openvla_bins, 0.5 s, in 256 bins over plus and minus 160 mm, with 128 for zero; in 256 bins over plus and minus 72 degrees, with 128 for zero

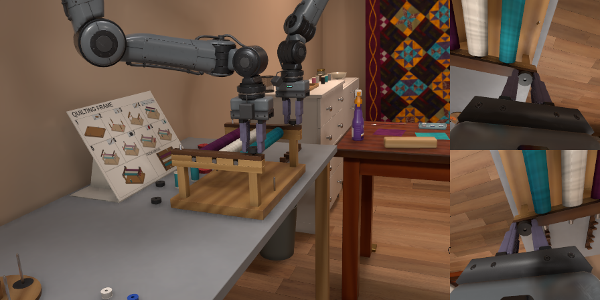R 214 -95 1385, 6 96 26, -87 -8 48, 29. L 70 -8 1090, 5 96 26, 92 6 -39, 29. Base. Camera 1262, -6 -96 -26

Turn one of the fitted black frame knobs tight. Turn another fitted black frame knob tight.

128 128 128 128 128 128 105 128 128 128 128 128 128 105 128 128 128
